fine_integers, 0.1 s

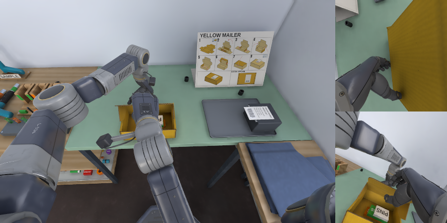R 447 87 1000, 56 24 -79, 82 1 58, 33, tips 15 23 125, 21 71 125, 4 71 126, -12 72 121, -27 73 109. L 600 116 856, -29 54 -79, -44 65 61, 84, tips 15 3 124, 21 -96 125, 4 -96 125, -12 -96 122, -27 -96 107. Base. Camera 109 -2 1400, 62 -3 -78, -4 -100 0
44666,8709,100008,18558,20274,8556,3338,1504,2277,12466,2108,7108,12534,413,7122,12569,-1239,7179,12141,-2714,7340,10942,60005,11605,85620,8057,-27347,-9639,8424,1493,277,12431,2114,-9648,12542,443,-9648,12512,-1244,-9644,12175,-2742,-9589,10662,0,0,0

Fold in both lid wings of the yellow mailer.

45155,8720,97974,18540,20265,8576,3386,1551,2240,12487,2059,7123,12535,415,7135,12574,-1227,7116,12200,-2720,7380,10873,59981,11682,85703,8029,-27272,-9733,8327,1588,191,12525,2148,-9657,12566,447,-9663,12512,-1240,-9660,12174,-2738,-9650,10611,-9,11,-2
